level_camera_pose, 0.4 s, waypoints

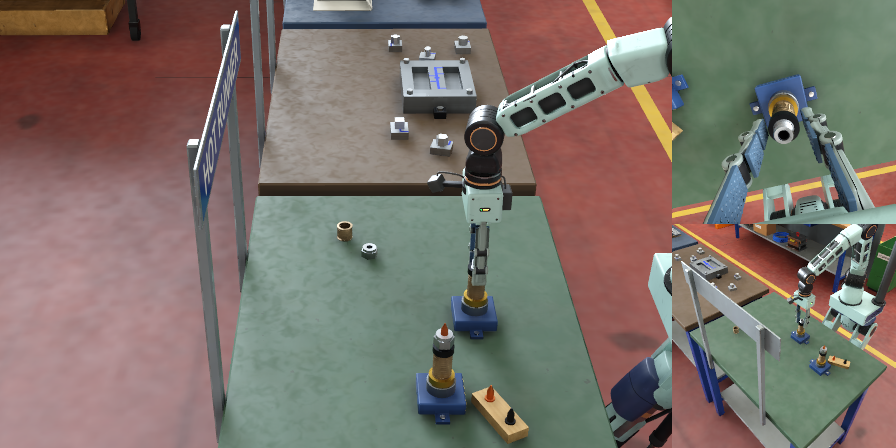R 252 1056 1475, 2 100 0, 1 0 100, 46. Base. Camera 1179, 0 55 84, 100 1 0
R563764619502600500501500600046 B500500500

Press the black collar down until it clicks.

R563759619501600501501499600046
